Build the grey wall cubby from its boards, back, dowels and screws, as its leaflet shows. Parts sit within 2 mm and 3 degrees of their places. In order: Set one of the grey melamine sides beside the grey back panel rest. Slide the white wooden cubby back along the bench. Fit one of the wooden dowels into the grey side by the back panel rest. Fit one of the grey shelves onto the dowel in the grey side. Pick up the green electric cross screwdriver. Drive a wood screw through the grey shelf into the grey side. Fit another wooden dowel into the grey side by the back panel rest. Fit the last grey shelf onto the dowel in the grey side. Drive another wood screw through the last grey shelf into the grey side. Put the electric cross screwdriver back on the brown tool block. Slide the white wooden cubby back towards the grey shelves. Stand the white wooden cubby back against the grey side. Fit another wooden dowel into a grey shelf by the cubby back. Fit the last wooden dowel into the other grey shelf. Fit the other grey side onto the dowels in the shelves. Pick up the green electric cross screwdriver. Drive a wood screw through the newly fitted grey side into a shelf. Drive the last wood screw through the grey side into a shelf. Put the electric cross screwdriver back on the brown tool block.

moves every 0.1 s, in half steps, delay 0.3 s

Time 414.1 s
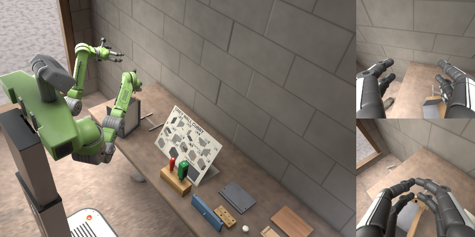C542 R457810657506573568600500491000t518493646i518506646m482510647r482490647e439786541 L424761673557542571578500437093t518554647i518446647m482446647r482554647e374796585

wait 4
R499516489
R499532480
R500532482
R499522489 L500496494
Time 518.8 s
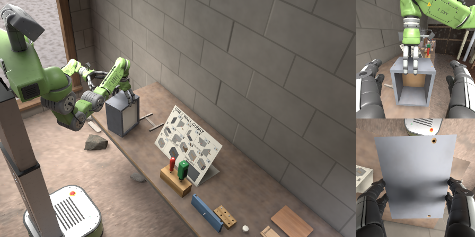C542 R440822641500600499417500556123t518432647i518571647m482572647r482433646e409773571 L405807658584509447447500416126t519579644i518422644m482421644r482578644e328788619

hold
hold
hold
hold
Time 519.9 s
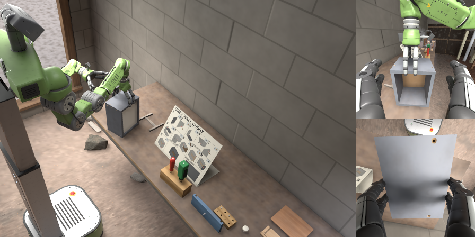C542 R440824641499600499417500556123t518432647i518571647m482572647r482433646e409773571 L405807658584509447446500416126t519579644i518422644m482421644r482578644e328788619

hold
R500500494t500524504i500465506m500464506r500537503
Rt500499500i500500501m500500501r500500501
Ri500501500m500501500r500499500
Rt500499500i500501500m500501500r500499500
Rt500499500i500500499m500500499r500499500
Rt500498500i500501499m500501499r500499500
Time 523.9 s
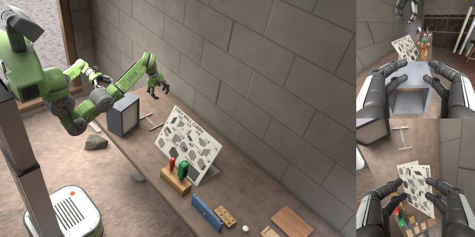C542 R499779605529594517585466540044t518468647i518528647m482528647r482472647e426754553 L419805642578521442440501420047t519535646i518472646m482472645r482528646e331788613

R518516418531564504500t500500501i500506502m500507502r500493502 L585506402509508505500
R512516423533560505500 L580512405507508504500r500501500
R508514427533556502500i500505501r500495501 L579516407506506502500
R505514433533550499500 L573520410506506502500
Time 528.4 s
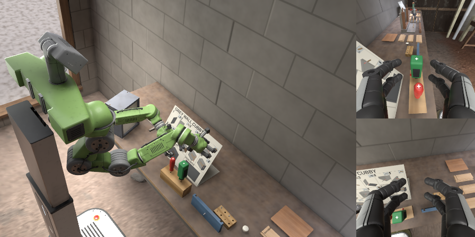C542 R561786513560571537552500415037t518473647i518526647m482527647r482474647e457778477 L524818535559545433425500434059t519538647i518462647m482462647r482538647e412785557

hold
hold
hold
hold
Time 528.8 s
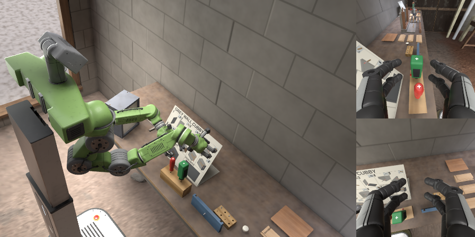C542 R562787513560571537552500415037t518473647i518526647m482527647r482474647e457778477 L524819534559546433425500434059t519538647i518462647m482462647r482538647e412785557

Re498492499 L499498492500502500500e507486498
L503496481500504500500e510486498
L502496486
hold
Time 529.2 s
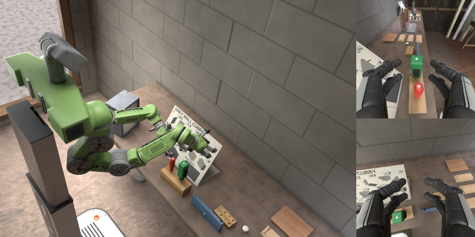C542 R561787513560571537552500415037t518473647i518526647m482527647r482474647e457778477 L524818534559545433425500434059t519538647i518462647m482462647r482538647e412785557

hold
hold
hold
hold
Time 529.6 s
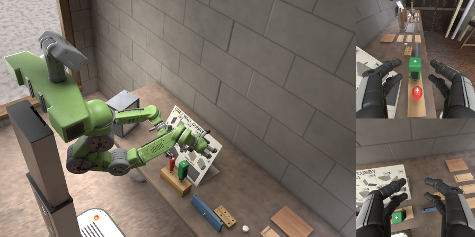C542 R562787513560571537552500415037t518473647i518526647m482527647r482474647e456777477 L525818532558546432424500435059t519538647i518462647m482462647r482538647e414784557

hold
hold
hold
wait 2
L509518487
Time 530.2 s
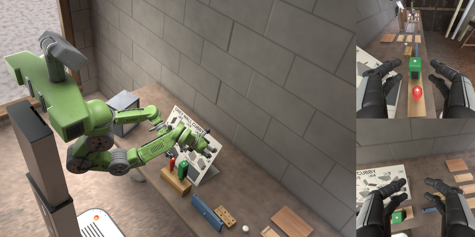C542 R562787513560571537552500415037t518473647i518526647m482527647r482474647e456777477 L525818532558545432424500435059t519538647i518462647m482462647r482538647e413784557

L520536475
L523542470
L522542472
L522536472
L520528475
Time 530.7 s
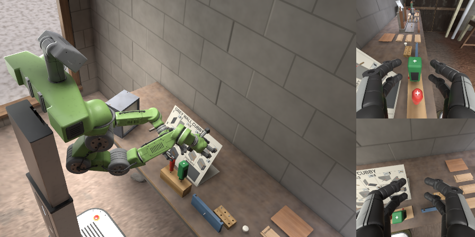C542 R561787513560571537552500415037t518473647i518526647m482527647r482474647e456777477 L527822529558545432424500435059t519538647i518462647m482462647r482538647e416784556

L517522475
L514518478
L508508488
L500502497
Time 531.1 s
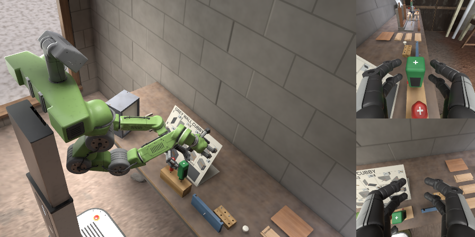C542 R562787513560571537552500415037t518473647i518526647m482527647r482474647e456777477 L533830523558545432424500435059t519538647i518462647m482462647r482538647e422785554

L497498500
hold
hold
hold
Lt500495500i500505500m500505500r500495500
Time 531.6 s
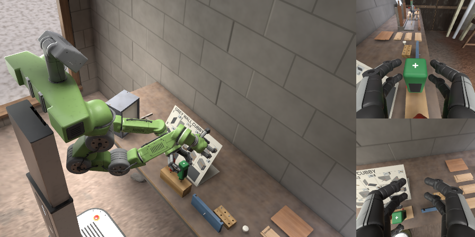C542 R562787513560571537552500415037t518473647i518526647m482527647r482474647e456777477 L535833520558545432424500435059t519538647i518462647m482462647r482538647e425785553

hold
Lt500495500i500505500m500505500r500495500
Lt500495500i500505500m500505500r500495500
Lt500495500i500505500m500505500r500495500
Lt500495500i500505500m500505500r500495500
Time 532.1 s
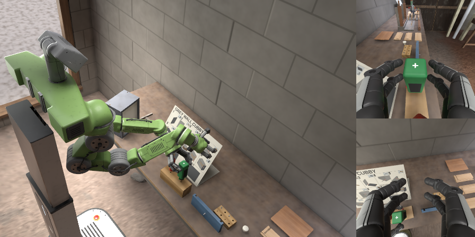C542 R562787513560571537552500415037t518473647i518526647m482527647r482474647e456777477 L535833520558545432424500435052t519534647i518466647m482466647r482534647e425785553

Lt500494500i500505500m500505500r500495500
Lt500494500i500505500m500506500r500495500
Lt500499500i500501500m500501500r500498500
Lt500485495i500522493m500522493r500479493
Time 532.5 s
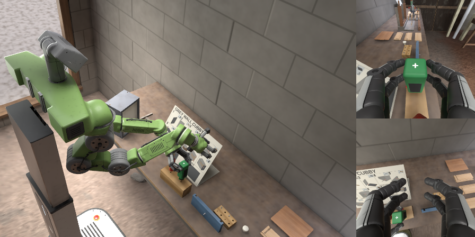C542 R561787513560571537552500415037t518473647i518526647m482527647r482474647e456777477 L535833520558545432424500435041t519528647i518471647m482471647r482529647e425785553

Lt500471487i500541480m500541480r500460481
Lt500461479i500553467m500552467r500448467
Li500551468
Lt500463480r500450469
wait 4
L497496500
hold
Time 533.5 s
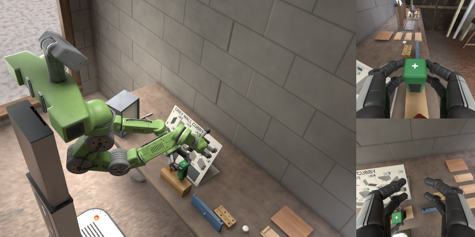C542 R562787513560571537552500415037t518473647i518526647m482527647r482474647e456777477 L535833520558545432424500435035t519524646i518473646m482474646r482525646e425785553

hold
L496466499
L496434499
L497416500
L496412502
L496404505
L497396513498498499500
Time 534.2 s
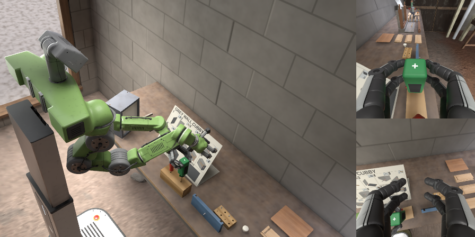C542 R562787513560571537552500415037t518473647i518526647m482527647r482474647e456777477 L535825520558546432424500435035t519524646i518473646m482474646r482525646e423783553

L499378550498486499500
L497366588500474500500
L500360609501468498500
L506374606505466497500
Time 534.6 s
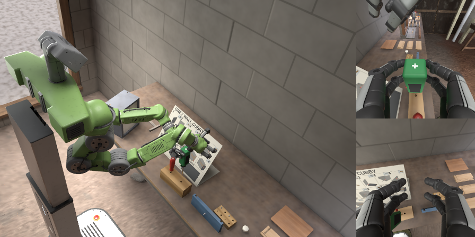C542 R562787513560571537552500415037t518473647i518526647m482527647r482474647e456777477 L535803523560545434426500433035t519524646i518473646m482474646r482525646e421778553

L517408578505472494500
L527446542505482494500
L539476504504488495500
L548484478501490496500
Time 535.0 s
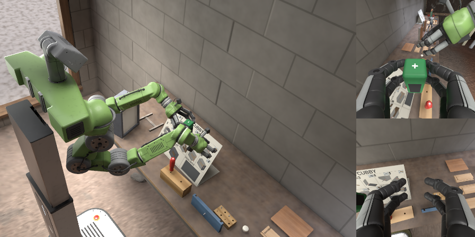C542 R561787513560571537552500415037t518473647i518526647m482527647r482474647e456777476 L537776545574545451443503418035t519524646i518473646m482474646r482525646e418770558

L556478464498486499500
L560460459497482500500
L563434462495476503500
L560420470493472505500
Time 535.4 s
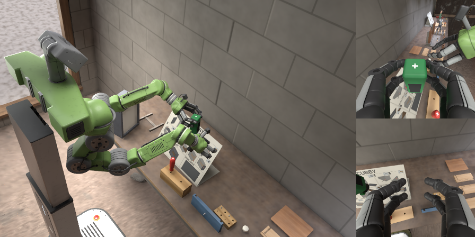C542 R562787513560571537552500415037t518473647i518526647m482527647r482474647e456777476 L547771545579544458451505413035t519524646i518473646m482474646r482525646e423766557

L536440483495480503500
L508478494
hold
hold
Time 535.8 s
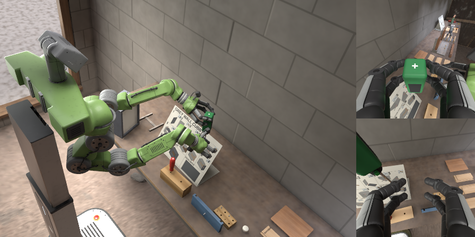C542 R562787513560571537552500415037t518473647i518526647m482527647r482474647e456777476 L561758538584545470466500406035t519524646i518473646m482474646r482525646e434755552

hold
L496496499
hold
L497498497
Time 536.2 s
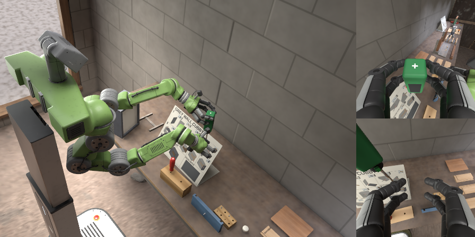C542 R561787513560571537552500415037t518473647i518526647m482527647r482474647e456777477 L561757539584545471468500405035t519524646i518473646m482474646r482525646e435753551

hold
hold
hold
B500498500
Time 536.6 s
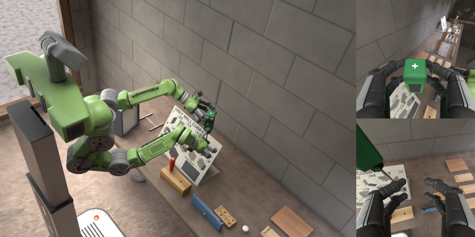C542 R562787513560571537552500415037t518473647i518526647m482527647r482474647e456777476 L562757538584545471468500405035t519524646i518473646m482474646r482525646e435753551

L494496500 B499492500
B497483500
B495474500
B494466500
B493459500
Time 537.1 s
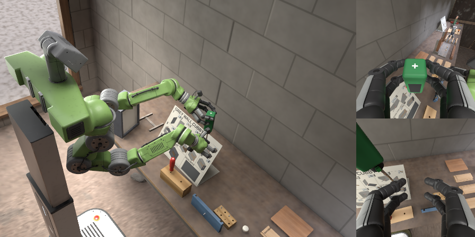C542 R562786513560571537552500415037t518473647i518526647m482527647r482474647e457777475 L562757538584545471468500405035t519524646i518473646m482474646r482525646e436753550

B492453500
B492449500
B492446500
B491445500
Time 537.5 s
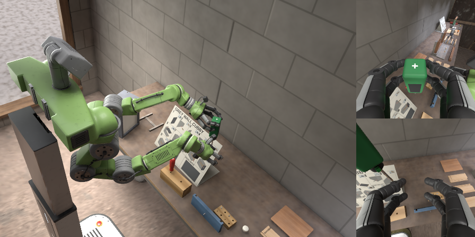C542 R569786500560571537552500415037t518473647i518526647m482527647r482474647e464777463 L569757525584545471468500405035t519524646i518473646m482474646r482525646e443753538

B491446500
B491447500
B491450499
B492455499
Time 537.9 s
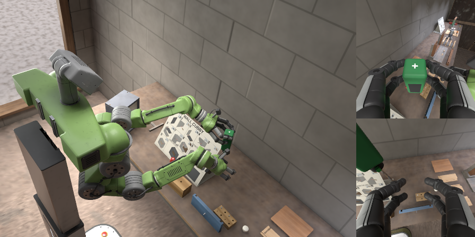C542 R583787480560571537552500415037t518473647i518526647m482527647r482474647e477777443 L583757505584545471468500405035t519524646i518473646m482474646r482525646e456753518

B494461500
B495468500
B496476500
B497485500
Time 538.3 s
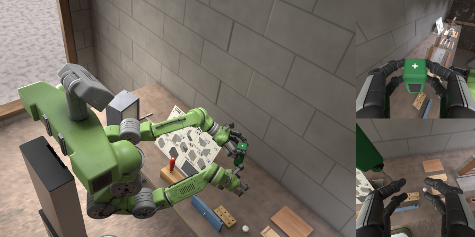C542 R594787460560571537552500415037t518473647i518526647m482527647r482474647e489777424 L595757485584546471468500405035t519524646i518473646m482474646r482525646e467753499

B499493500
hold
hold
hold
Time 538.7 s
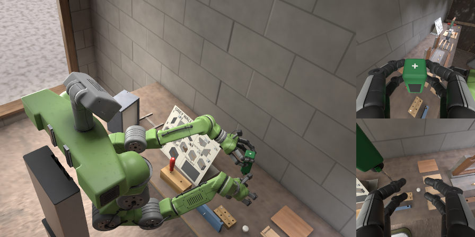C542 R601787451560571537552500415037t518473647i518526647m482527647r482474647e495777415 L601757476584546471468500405035t519524646i518473646m482474646r482525646e473753490

hold
hold
hold
hold
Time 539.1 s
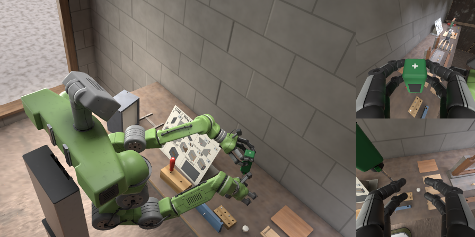C542 R600786452560571537552500415037t518473647i518526647m482527647r482474647e495777415 L600757477584545471468500405035t519524646i518473646m482474646r482525646e474753489

hold
hold
L478530531498502499500
L467566556496504499500
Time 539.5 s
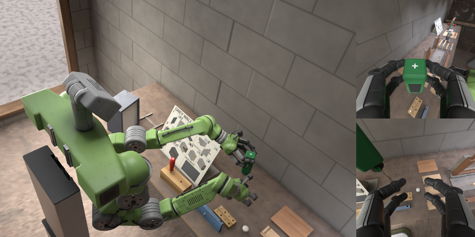C542 R601787451560571537552500415037t518473647i518526647m482527647r482474647e495777414 L601757476584546471468500405035t519524646i518473646m482474646r482525646e474753489

L470588553496502499500
L482594532497500497500
L496610502497498497500
L507616480
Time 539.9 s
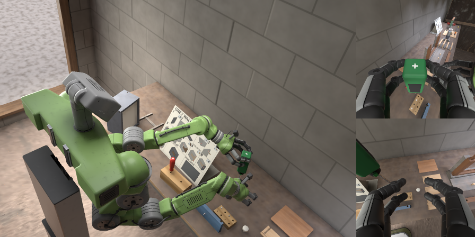C542 R600787451560571537552500415037t518473647i518526647m482527647r482474647e495777415 L597765482584545470467498406035t519524646i518473646m482474646r482525646e470758492

L514626462
L517630453503498500500
L512632455504500501500
L507618464506502502500
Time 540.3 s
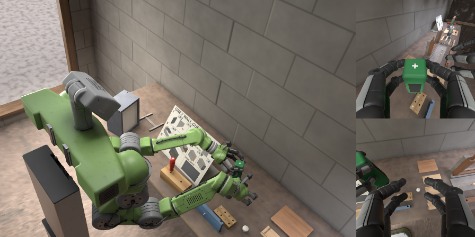C542 R600787451560571537552500415037t518473647i518526647m482527647r482474647e495777414 L597788484585543469467497406035t519524646i518473646m482474646r482525646e467770493

L500570482504502501500
L495520493
L496496499
hold
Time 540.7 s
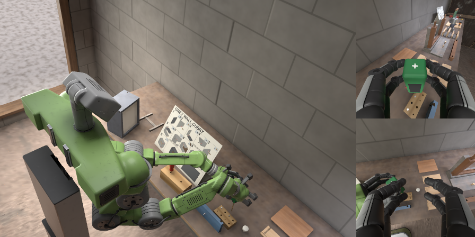C542 R600787451560571537552500415037t518473647i518526647m482527647r482474647e495777415 L601817475584545470467499406035t519524646i518473646m482474646r482525646e471777489

hold
hold
hold
hold
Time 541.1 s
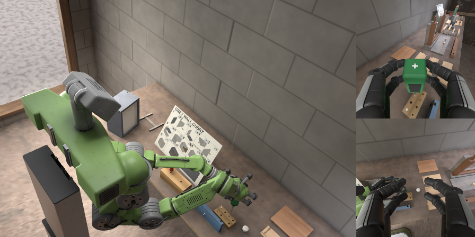C542 R600787451560571537552500415037t518473647i518526647m482527647r482474647e495777415 L600820474584545470466500406035t519524646i518473646m482474646r482525646e471778489

hold
hold
hold
Lt499464481
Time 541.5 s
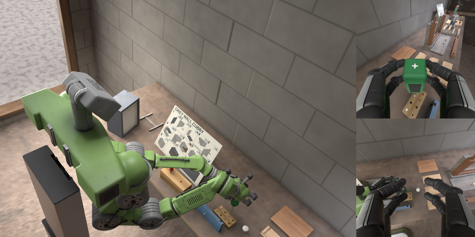C542 R600787451560571537552500415037t518473647i518526647m482527647r482474647e495777415 L601820474584545470466500406035t519524646i518473646m482474646r482525646e471778489

hold
hold
L496496502
hold
L497498500
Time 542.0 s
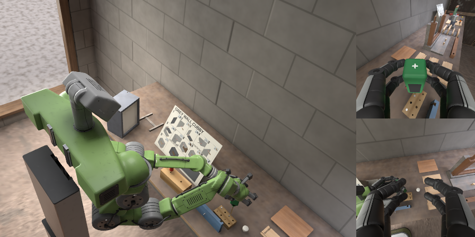C542 R600787451560571537552500415037t518473647i518526647m482527647r482474647e495777415 L601820474584545470466500406035t518524646i518474646m482474646r482525646e471778489

L497506500502500501500
L498512499503498503500
L497516497504498501500
L496510499
L497502500
hold
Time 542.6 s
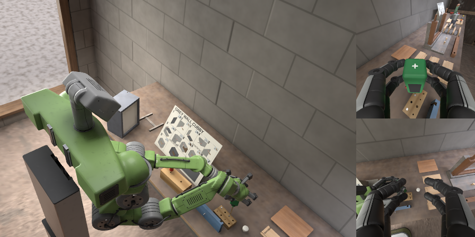C542 R600787451560571537552500415037t518473647i518526647m482527647r482474647e495777415 L601822474584546471467501406035t518524646i518474646m482474646r482525646e472778488

hold
hold
hold
L494498500
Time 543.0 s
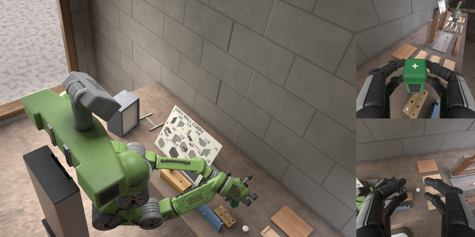C542 R600787451560571537552500415037t518473647i518526647m482527647r482474647e495777415 L601824474584547472467502406035t518524646i518474646m482474646r482525646e473778488

L494502498
L494504498
L496506499
L497506500
L497510500
hold
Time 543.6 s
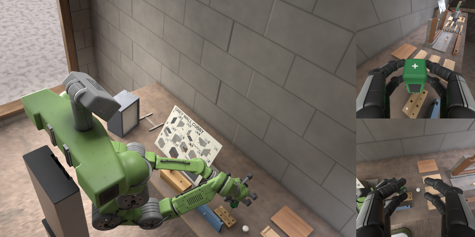C542 R600787451560571537552500415037t518473647i518526647m482527647r482474647e495777415 L601825474584547472467502406035t518524646i518474646m482474646r482525646e472779488

hold
hold
hold
hold
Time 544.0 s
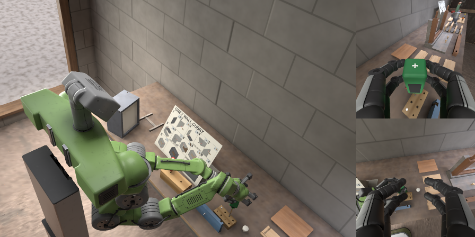C542 R600787451560571537552500415037t518473647i518526647m482527647r482474647e495777415 L601825474584546472467502406035t518524646i518473646m482474646r482525646e473779488

hold
hold
hold
hold
